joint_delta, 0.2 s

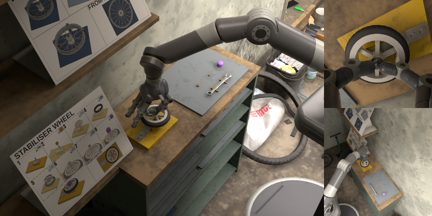R joints -33 58 9 64 -28 70 -46, 617 429 87, 0 0 -100, 36 93 0, 6, tips 0 -17 158, 30 102 174, 0 12 160, -30 104 173. Torso joints 832. Camera -287 1280 1424, 49 -48 -73, -70 -71 0

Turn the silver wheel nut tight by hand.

R473498448499552497738494t500505497i500498501m500493496r500504497
